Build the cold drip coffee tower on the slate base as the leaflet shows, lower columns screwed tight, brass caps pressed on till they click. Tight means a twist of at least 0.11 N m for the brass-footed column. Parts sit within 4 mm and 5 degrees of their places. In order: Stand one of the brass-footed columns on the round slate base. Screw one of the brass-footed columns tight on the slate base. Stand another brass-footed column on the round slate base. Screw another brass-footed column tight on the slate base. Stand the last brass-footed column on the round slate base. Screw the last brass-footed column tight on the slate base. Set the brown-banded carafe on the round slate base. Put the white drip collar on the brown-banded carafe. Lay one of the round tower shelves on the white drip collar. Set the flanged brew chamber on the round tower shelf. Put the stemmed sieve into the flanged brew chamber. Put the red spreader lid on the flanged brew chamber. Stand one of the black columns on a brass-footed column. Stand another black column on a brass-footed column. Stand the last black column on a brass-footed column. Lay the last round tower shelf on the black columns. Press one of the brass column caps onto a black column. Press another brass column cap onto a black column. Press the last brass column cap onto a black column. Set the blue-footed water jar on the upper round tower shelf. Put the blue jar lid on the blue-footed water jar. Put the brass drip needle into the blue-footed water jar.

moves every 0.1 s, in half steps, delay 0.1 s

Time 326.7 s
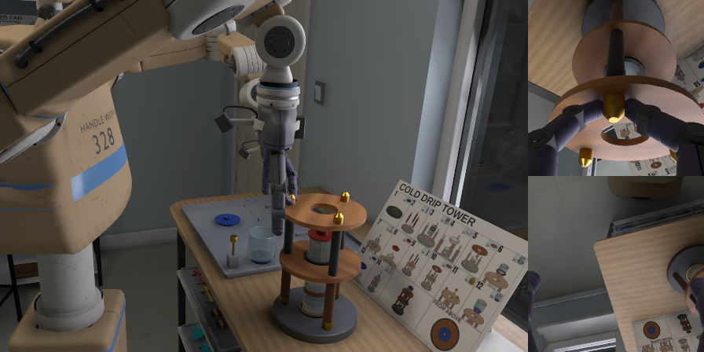C520 R507571416500600500490500600126t500426646i500574647e483496369 L520601499536591481539503592013t500513645i500484646e472522559

L496500501t500503500i500497500
hold
hold
L496496499
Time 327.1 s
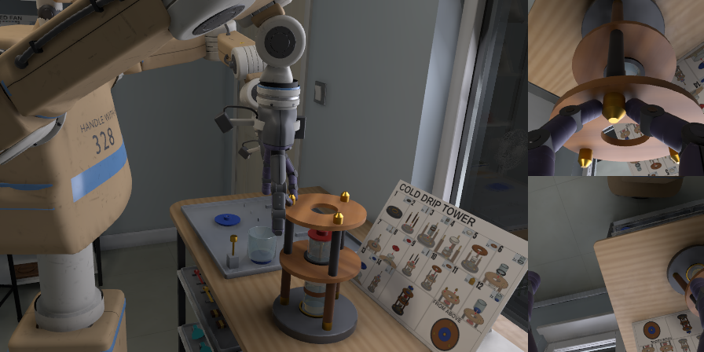C520 R507571416500600500490500600126t500426646i500574647e483496369 L520601499536591481539503592018t500516644i500481646e472522559

L495484497
L495472497t500504502i500504501
L497470497
L498478499i500504500
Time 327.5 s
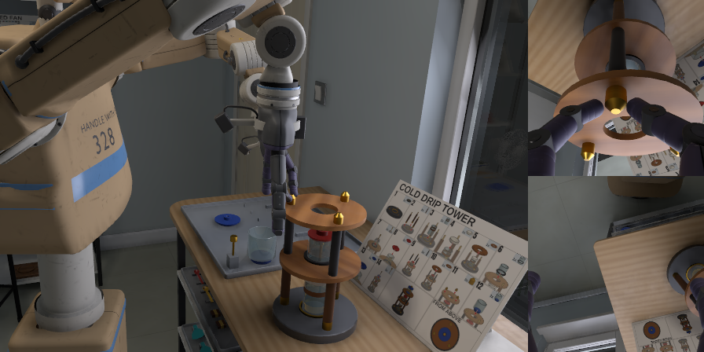C520 R507571416500600500490500600126t500426646i500574647e483496369 L519597499536591481539503592019t500519646i500483647e471519558

Lt500494498i500508497
Lt500483493i500523489
Lt500495500i500501500
Lt500502501i500498501
